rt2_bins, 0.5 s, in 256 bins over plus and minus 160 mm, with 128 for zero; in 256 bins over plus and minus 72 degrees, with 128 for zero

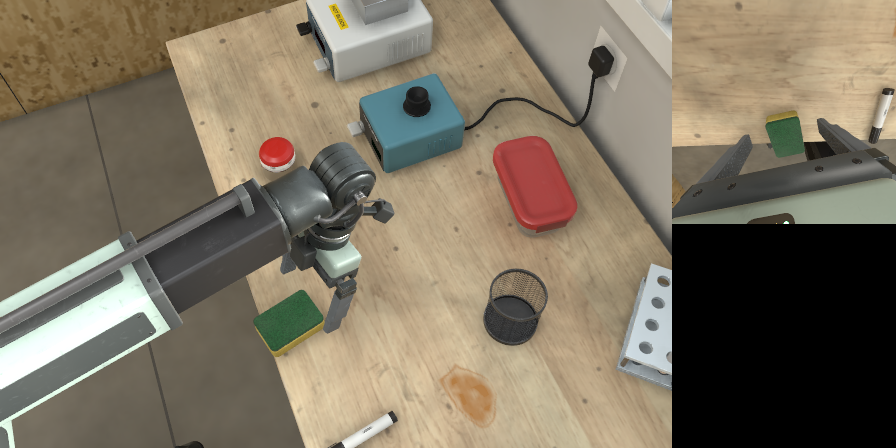R 162 -569 69, -7 30 -95, -97 -24 0, 110. Camera -337 -502 1077, 51 -12 -85, -35 -94 -7

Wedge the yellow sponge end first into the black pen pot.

0 128 128 127 128 128 128 0
